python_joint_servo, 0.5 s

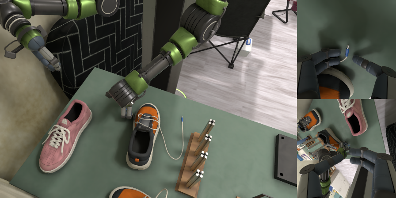R joints 39 -1 113 75 -110 117, 424 -291 272, 11 49 -87, -49 -73 -48, 13, tips 0 -16 129, 12 14 131, -12 14 131. L joints -40 17 55 29 -100 45, 364 -83 1, 1 0 -100, -99 -13 -1, 26, tips 0 22 129, 12 -21 130, -12 -21 130. Torso joints 773. Base. Camera 810 71 790, -55 -8 -83, -22 98 4
right.servo_j([0.682, -0.013, 1.968, 1.303, -1.914, 2.035])
right.gripper.move(0.013)
right.move_thumb(0.000, -0.016, 0.129)
right.move_index(0.012, 0.014, 0.131)
right.move_middle(-0.012, 0.014, 0.131)
left.servo_j([-0.695, 0.289, 0.968, 0.498, -1.742, 0.788])
left.gripper.move(0.026)
left.move_thumb(0.000, 0.022, 0.129)
left.move_index(0.012, -0.021, 0.130)
left.move_middle(-0.012, -0.021, 0.130)
torso.move(0.773)
base.move(0.000, 0.000, 0.000)

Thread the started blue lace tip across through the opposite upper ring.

right.move_middle(-0.012, 0.015, 0.131)
left.servo_j([-0.696, 0.290, 0.965, 0.496, -1.739, 0.787])
left.gripper.move(0.010)
left.move_thumb(0.000, 0.014, 0.130)
left.move_index(0.012, -0.011, 0.130)
left.move_middle(-0.012, -0.012, 0.130)
